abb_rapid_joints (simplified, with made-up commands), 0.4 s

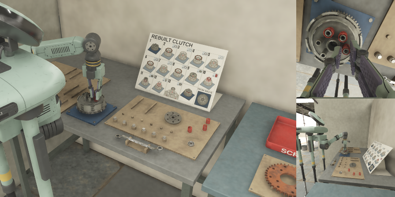R joints -80 106 63 126 61 101 -78, 552 69 97, 0 0 -100, 42 -91 0, 18. Torso joints 585. Base. Camera -301 -855 856, 68 50 -53, 61 -79 3
MoveAbsJ [-79.6,105.6,63.1,126.5,61.3,101.2,-78.1], v10, fine, tool0;
g_MoveTo 17.6;
Set_torso [584.9];
Set_base [0.0,0.0,0.0];

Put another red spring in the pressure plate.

MoveAbsJ [-79.5,106.1,62.2,125.7,60.5,101.7,-78.0], v20, fine, tool0;
g_MoveTo 31.1;
